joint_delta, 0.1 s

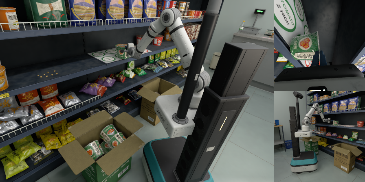R joints -34 34 111 -149 56 73, 693 309 949, 99 14 -6, 6 1 100, 3. Torso joints 366. Base. Camera -624 585 1330, 81 -25 -52, -25 -96 8

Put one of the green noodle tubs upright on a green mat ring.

R512532447496487493497
